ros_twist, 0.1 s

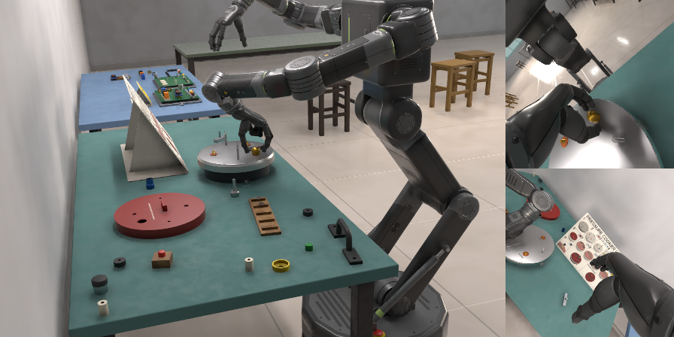R 394 -347 358, 0 0 -100, 94 34 0, 96, tips 15 -12 123, 21 106 124, 4 106 125, -13 107 122, -28 104 102. L 417 -1 88, 0 0 -100, 100 -10 0, 37, tips 17 -21 124, 24 -72 125, 6 -73 125, -10 -41 62, -22 -40 55. Base. Camera 840 1575 609, -24 -91 -34, -96 27 -5

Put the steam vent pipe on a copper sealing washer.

right_twist: {linear: {x: 0.000, y: 0.000, z: 0.000}, angular: {x: 0.00, y: 0.00, z: 0.00}}
right_gripper: {position: 0.096}
right_thumb: {thumb_x: 0.000, thumb_y: 0.000, thumb_z: 0.000}
right_index: {index_x: 0.000, index_y: 0.000, index_z: 0.000}
right_middle: {middle_x: 0.000, middle_y: 0.000, middle_z: 0.000}
right_ring: {ring_x: 0.000, ring_y: 0.000, ring_z: 0.000}
right_little: {little_x: 0.000, little_y: 0.000, little_z: 0.000}
left_twist: {linear: {x: -0.016, y: 0.059, z: 0.080}, angular: {x: -0.01, y: 0.06, z: 0.56}}
left_gripper: {position: 0.036}
left_thumb: {thumb_x: 0.000, thumb_y: 0.000, thumb_z: 0.000}
left_index: {index_x: 0.000, index_y: 0.000, index_z: 0.000}
left_middle: {middle_x: 0.000, middle_y: 0.000, middle_z: 0.000}
left_ring: {ring_x: 0.000, ring_y: 0.000, ring_z: 0.000}
left_little: {little_x: 0.000, little_y: 0.000, little_z: 0.000}
cmd_vel: {linear: {x: 0.000, y: 0.000}, angular: {z: 0.00}}
